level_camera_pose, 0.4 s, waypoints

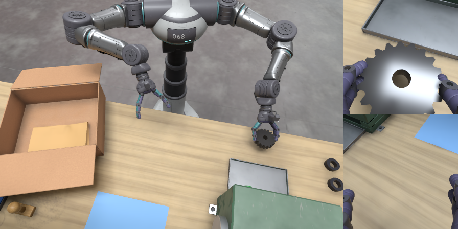R -44 562 347, 30 64 -70, -92 0 -39, 83, tips 0 -50 96, 8 49 97, -8 49 97. L 342 682 312, 4 64 -76, -100 1 -5, 61, tips 0 37 96, 8 -35 97, -8 -36 97. Camera 743, 2 86 51, 100 -2 0
R489640337530564430408500461083t500500500i500500500m500500500 L585670328504564424400501495061t500500500i500500500m500500500

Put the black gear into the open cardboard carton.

Rt500500501i500501500 L565670333491564424401501513045t500468495i500530495m500528496
